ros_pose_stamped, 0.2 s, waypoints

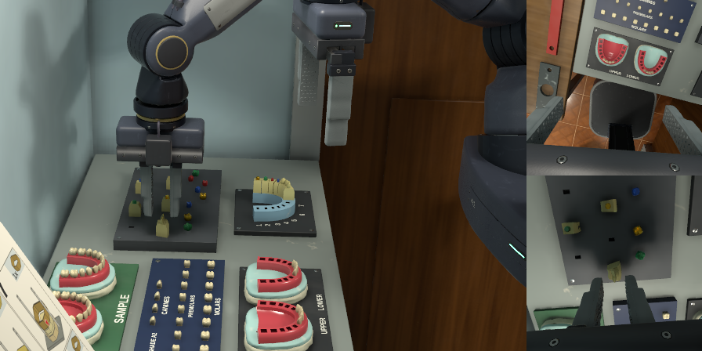R 599 -139 62, 0 0 -100, -99 17 0, 24. L 451 96 275, 0 0 -100, 0 -100 0, 110. Base. Camera 686 934 580, -19 -90 -40, -98 19 4
right_pose: {position: {x: 0.5993, y: -0.1388, z: 0.0620}, orientation: {x: 0.644, y: -0.765, z: 0.001, w: 0.000}}
right_gripper: {position: 0.0236}
left_pose: {position: {x: 0.4514, y: 0.0959, z: 0.2749}, orientation: {x: -1.000, y: 0.000, z: 0.001, w: 0.000}}
left_gripper: {position: 0.1100}
base: {forward: 0.0000, left: 0.0000, turn_left: 0.000}

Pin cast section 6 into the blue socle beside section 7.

right_pose: {position: {x: 0.5988, y: -0.1393, z: 0.0472}, orientation: {x: 0.644, y: -0.765, z: 0.001, w: 0.000}}
left_pose: {position: {x: 0.4513, y: 0.0959, z: 0.2749}, orientation: {x: -1.000, y: 0.000, z: 0.001, w: 0.000}}
base: {forward: -0.0001, left: 0.0000, turn_left: 0.000}
